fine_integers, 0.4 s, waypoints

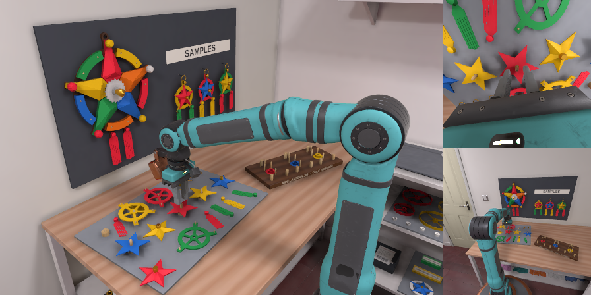R 576 -78 71, 0 0 -100, 20 98 0, 26. Camera 85 719 708, 36 -82 -44, -92 -39 -1
57586,-7822,7101,3219,31249,41,2603

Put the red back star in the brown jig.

57755,-7863,4858,3220,31249,41,2603
